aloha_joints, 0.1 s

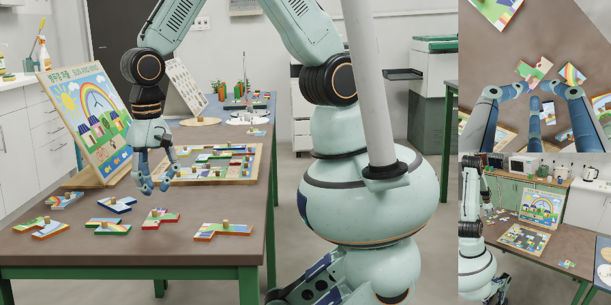R joints -29 17 115 -8 38 29, 359 207 79, 1 1 -100, 100 10 1, 24, tips 0 -20 146, 17 10 147, -17 10 147. Torso joints 195. Base. Camera 97 1168 402, 10 -96 -26, -99 -9 -6
[-0.500, 0.298, 2.013, -0.138, 0.663, 0.503, 0.17, 0.000, -0.020, 0.146, 0.017, 0.010, 0.147, -0.017, 0.010, 0.147, 0.195, 0.000, 0.000, 0.000]

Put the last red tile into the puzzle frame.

[-0.497, 0.297, 2.014, -0.136, 0.662, 0.498, 0.17, 0.000, -0.020, 0.146, 0.018, 0.010, 0.146, -0.017, 0.010, 0.147, 0.195, 0.001, 0.008, 0.000]
